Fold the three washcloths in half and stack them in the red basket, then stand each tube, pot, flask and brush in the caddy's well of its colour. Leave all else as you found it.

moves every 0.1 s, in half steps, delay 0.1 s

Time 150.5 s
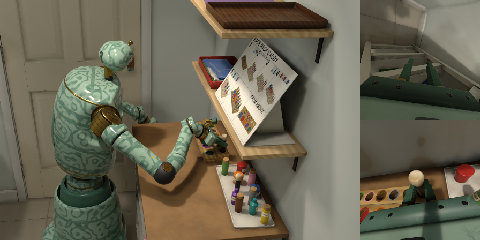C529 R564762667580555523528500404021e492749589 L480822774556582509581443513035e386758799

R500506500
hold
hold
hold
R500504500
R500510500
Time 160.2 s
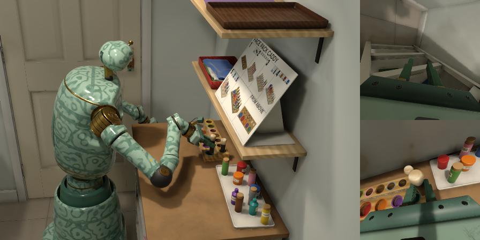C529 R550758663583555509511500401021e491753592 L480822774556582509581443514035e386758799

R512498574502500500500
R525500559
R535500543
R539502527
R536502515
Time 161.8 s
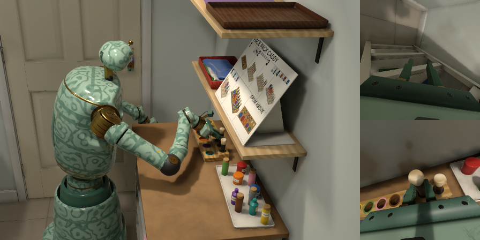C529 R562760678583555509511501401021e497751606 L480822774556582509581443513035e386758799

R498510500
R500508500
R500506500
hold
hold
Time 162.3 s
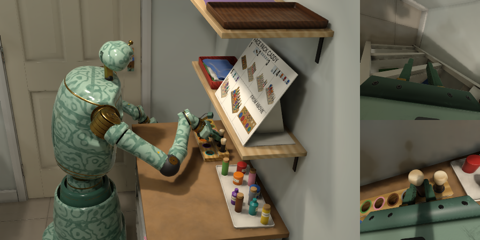C529 R562762678583555509511500401021e497752606 L480822774556582509581443514035e386758799

hold
R500504500
R500510500
R498516500
R498518500
R498518500
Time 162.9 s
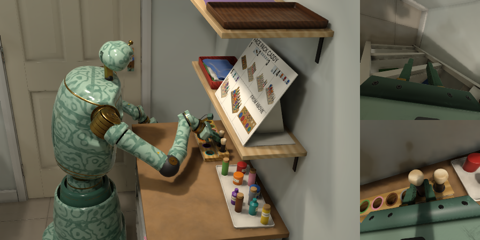C529 R562765678583555509511501401021e496753606 L480822774556582509581443514035e386758799

R500514500
R500510498
R500506498
R498504500
hold
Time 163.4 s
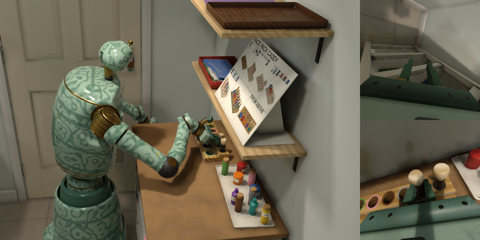C529 R562767678584554509511501401021e496753606 L480822774556582509581443514035e386758799

hold
R498502500
R500500500500500502510
R500500500500500502507
hold
hold
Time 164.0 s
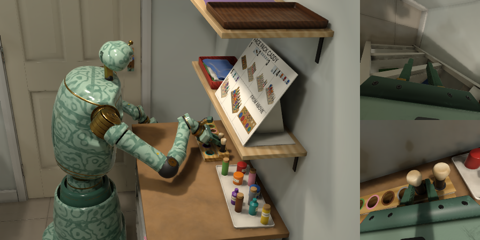C529 R562768678583555509511500401028e496753606 L480822774556582509581443514035e386758799

hold
hold
hold
hold
R488492498
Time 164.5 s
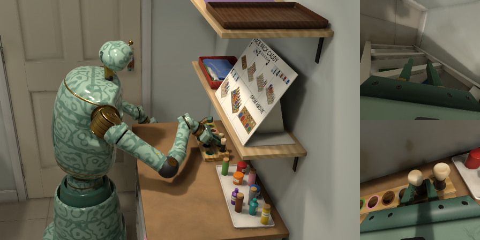C529 R562768678583555509511500401028e496753606 L480822774556582509581443514035e386758799

R478486496
R468478491
R462474487
R463472469
R469470449500502502503
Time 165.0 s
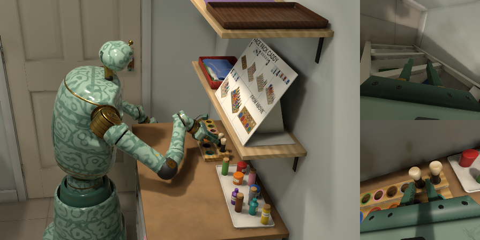C529 R554762675583555509511501401028e494754602 L480822774556582509581443514035e386758799

R480474428498504502500
R488478414498506502500e484482430
R498484402500510504500
R506488398500510506504
R514492398498512506500
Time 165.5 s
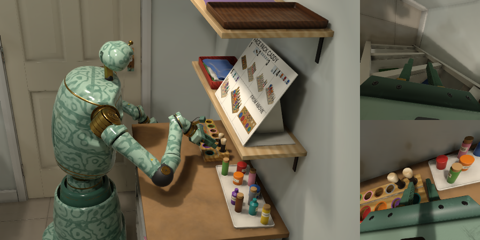C529 R552757652582557504505501400035e489750584 L480822774556582509581443514035e386758799

R518492398498514506500
R522492398500516508500
R526494399500516510504
R528498401500518510500
R528498403500518508500
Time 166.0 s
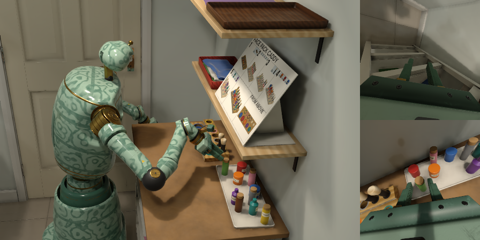C529 R558755626577563493491500400039e482742569 L480822774556582509581443513035e386758799

R526496403500516508500
R526496401502516508500
R526498401502516508500
R526500401502518508503
R526498401502518508500
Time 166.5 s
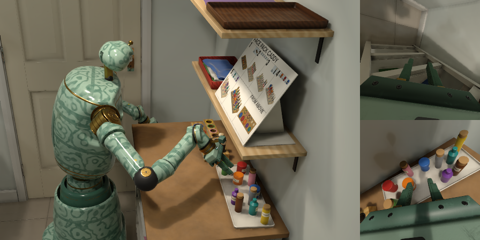C529 R565755599570569483476501403041e475735561 L480822774556582509581443513035e386758799

R528498403502516508500
R530496405500514506500
R534498405500514506500
R538500409502512504500
R542502417502508504500
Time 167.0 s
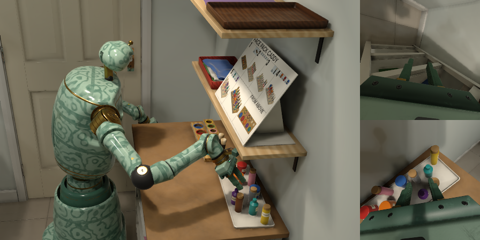C529 R573755574563574475463500407042e474732559 L480822774556582509581443513035e386758799

R544504429500506502500
R543508441
R539510453500502500500
R535510461498502500500
R529508471
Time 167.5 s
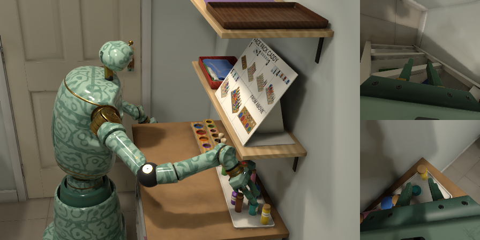C529 R584757558561575474460500408042e480732564 L480822774556582509581443513035e386758799

R522506480
R512502488
hold
hold
hold
R506510498
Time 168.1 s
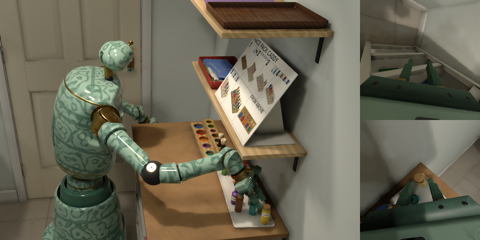C529 R587758556561575473460500408042e483732566 L480822774556582509581443514035e386758799

R514524496
R522532492
R524530493
R520524492
R514516494
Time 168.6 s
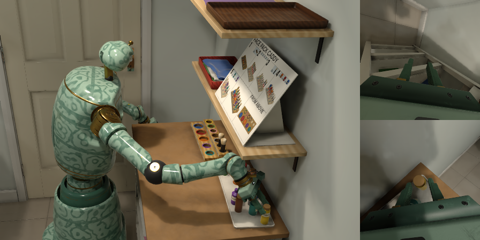C529 R592765554561575473460500408042e487734571 L480822774556582509581443513035e386758799

R506508496
hold
hold
R500498500502502500496
hold
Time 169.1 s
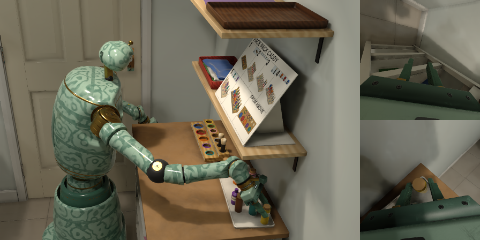C529 R593767553561574473460500408042e488734572 L480822774556582509581443513035e386758799

R500498500500500500496
hold
R498498500500500500496
hold
R498500500500500500496
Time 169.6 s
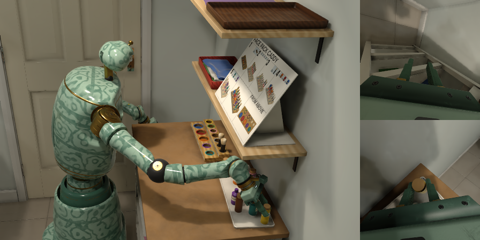C529 R593767553561575473459500409030e488734572 L480822774556582509581443513035e386758799

hold
R500500500500500500496
R500500500500500500505
hold
hold
R500492500
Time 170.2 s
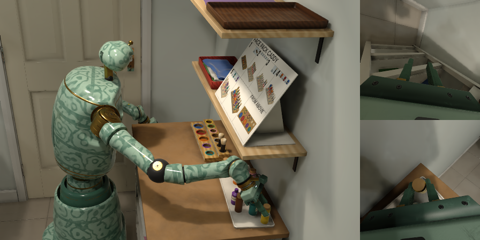C529 R593767553561575473459500409029e488734572 L480822774556582509581443513035e386758799

R498484498
R490478498
R480478498
R464484497500498500500
R452490495500496500500
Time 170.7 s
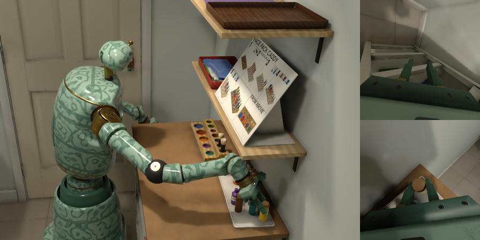C529 R589763553561575473460500408029e484733568 L480822774556582509581443514035e386758799

R440492493500496500500
R432492495502494500500
R422488502502490500500
R416484512502488500500
R415482526500484502500
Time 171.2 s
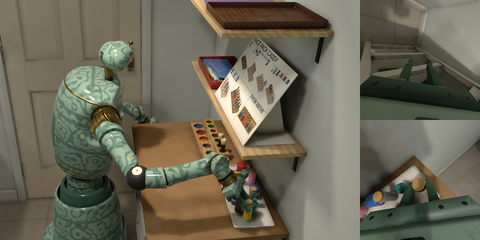C529 R571760553563574477466500406029e465728553 L480822774556582509581443513035e386758799

R421482540500480502500
R435486559502476502500
R450490573502476502500
R466494583502478502500
R478496590502480500500
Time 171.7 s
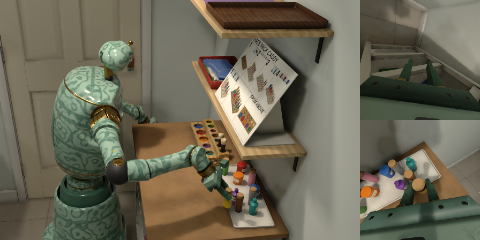C529 R556757569566574489484500401029e453717546 L480822774556582509581443514035e386758799

R482496592500482500500
R484496592500484500500
R484496592500486500500
R486496592502488500500
R486498590502488500500
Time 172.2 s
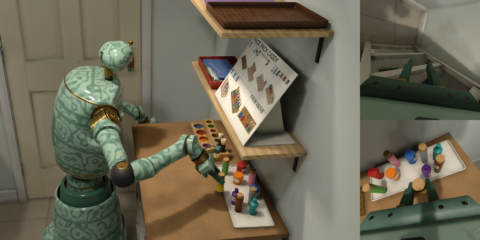C529 R552756593567574499498500400029e459724549 L480822774556582509581443513035e386758799

R486498590500490500500
R486496592500490500500
R488496592500490500500
R488498590500488500500
R488498590500488500500
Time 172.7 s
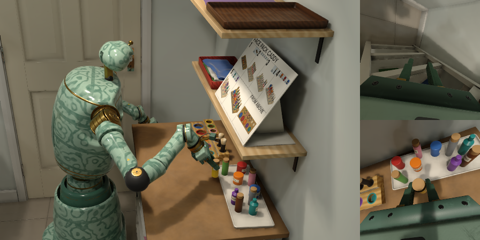C529 R549756617567574505508500400029e471734558 L480822774556582509581443513035e386758799

R486498592502490500500
R486498592502490500500
R488498590500488500500
R490498590500488500500
R490498592502488500500
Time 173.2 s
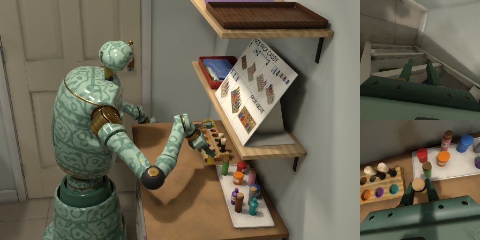C529 R546756641566575512518500402029e485741572 L480822774556582509581443513035e386758799

R490498592502486500500
R490498592500484500500
R490498590500484500500
R492498592502482498500
R494498592502482498500
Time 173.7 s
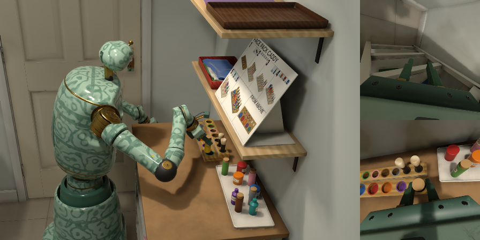C529 R544756665563575521531500405029e495744589 L480822774556582509581443514035e386758799

R494498592500482500500
R494498592500482500500
R496498592502484500500
R498498590502484500500e514506572
R500496590502484498500e510504574
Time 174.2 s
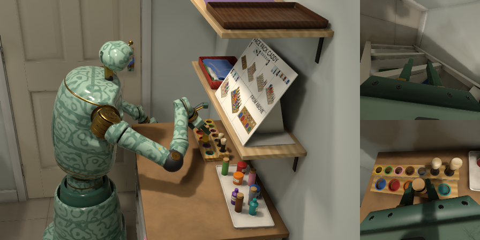C529 R543756690559575530545500411029e501744608 L480822774556582509581443514035e386758799

R500498592502486498500e508500574
R500498592500488498500e506494576
R500498590500488500500
R502496590502492500500
R504498588502494500500
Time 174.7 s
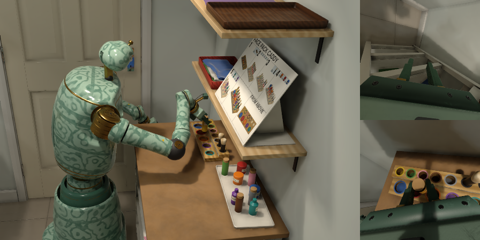C529 R544756714556575536555500416029e503742628 L480822774556582509581443514035e386758799

R504498582
R504500572
R509500562
R515500554
R521500542
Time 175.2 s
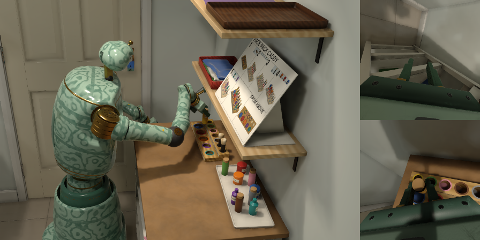C529 R546756733555575537556500417029e501737646 L480822774556582509581443514035e386758799

R523502531
R522502518
R518502510
R512500504
hold
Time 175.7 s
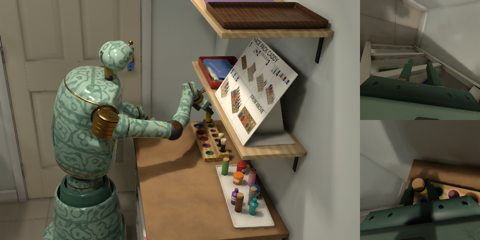C529 R551757738555574537556500417029e499734651 L480822774556582509581443514035e386758799

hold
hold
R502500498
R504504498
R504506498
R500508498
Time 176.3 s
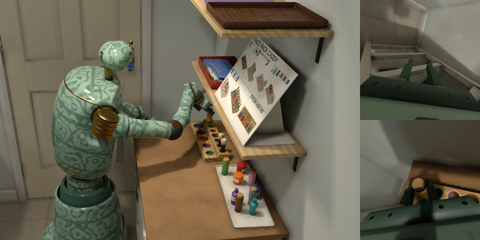C529 R552758738555574537556500417029e499735651 L480822774556582509581443514035e386758799

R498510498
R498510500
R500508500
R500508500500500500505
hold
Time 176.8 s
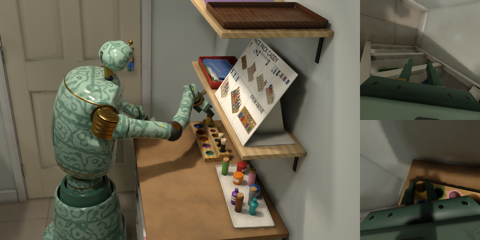C529 R552759738556574538556500417025e499736651 L480822774556582509581443513035e386758799

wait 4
R500504498
R500500498498500502511
hold
R500500498
hold
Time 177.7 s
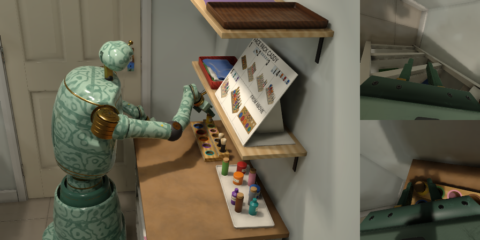C529 R552760738555575537556500417036e499736651 L480822774556582509581443514035e386758799

hold
hold
R492490496
R486480492
R480470484
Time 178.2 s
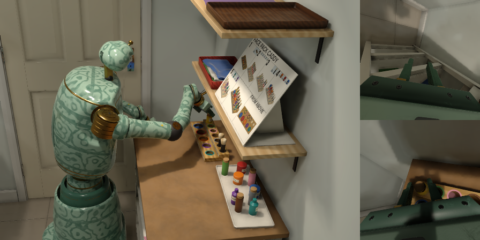C529 R551758737555575537556500417036e500735650 L480822774556582509581443514035e386758799

R479468476
R483470462
R491476446500502500500
R500486426500504500500
R506494412500508500503
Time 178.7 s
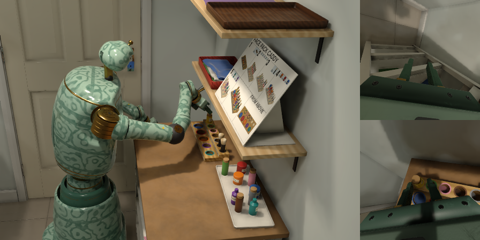C529 R547751728556574537555500417036e503737639 L480822774556582509581443514035e386758799

R508498404500510500500e508522428
R510500402498512502500
R510504400498514502500
R510506398498518502500
R510506398498520502500
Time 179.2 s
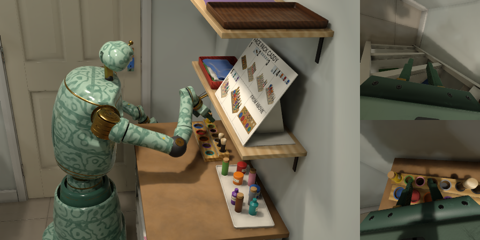C529 R549751703559574531547500411039e504741619 L480822774556582509581443514035e386758800

R510506398500520502503
R510506398500518500500
R508506398498518500500
R508508398498520502500e479506432
R510508398498520502500
